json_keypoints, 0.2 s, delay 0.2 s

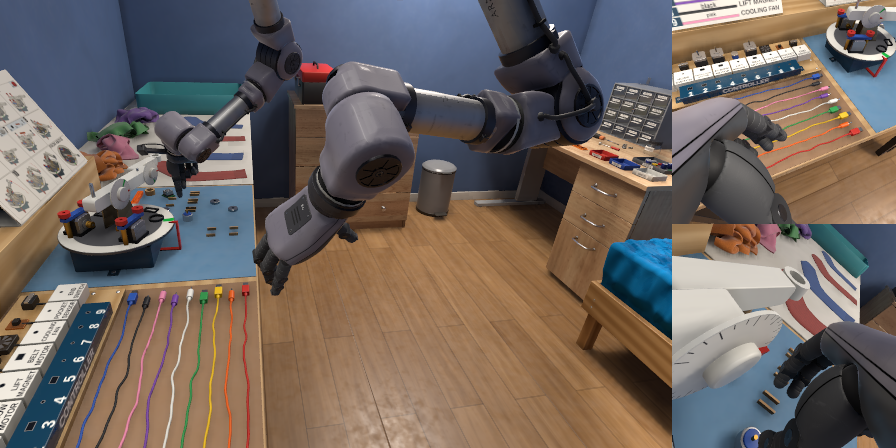R 96 -482 98, -1 -3 -100, -41 -91 3, 40, tips 15 19 124, 23 75 126, 5 74 126, -11 40 66, -27 38 60. L 180 211 269, -53 -26 -81, -77 55 32, 96, tips 15 12 123, 26 -105 124, 5 -106 125, -16 -106 122, -40 -102 103. Base. Camera 493 598 568, -60 -65 -46, -75 66 5
{"right": {"points": [97.4, -478.7, 218.3, 108.4, -454.4, 97.5, 83.6, -509.4, 99.2], "thumb": [14.6, 19.0, 124.2], "index": [23.0, 74.6, 125.6], "middle": [5.0, 74.1, 125.6], "ring": [-11.3, 40.3, 66.2], "little": [-27.1, 37.9, 59.6]}, "left": {"points": [243.0, 242.3, 365.5, 135.1, 242.9, 287.3, 224.3, 178.9, 249.8], "thumb": [15.0, 12.0, 123.1], "index": [25.9, -105.4, 124.4], "middle": [5.0, -106.2, 125.3], "ring": [-16.1, -106.3, 121.7], "little": [-39.7, -102.0, 103.2]}, "base": [0.0, 0.0, 0.000]}

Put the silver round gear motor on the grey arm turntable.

{"right": {"points": [90.8, -467.2, 180.9, 103.5, -445.1, 59.9, 73.4, -496.8, 62.1], "thumb": [14.7, 19.4, 124.2], "index": [22.4, 73.9, 125.6], "ring": [-11.3, 40.2, 66.2], "little": [-27.2, 37.9, 59.4]}, "left": {"points": [243.2, 242.3, 365.4, 135.3, 242.7, 287.3, 224.5, 178.7, 249.8]}, "base": [0.0, -0.1, 0.000]}
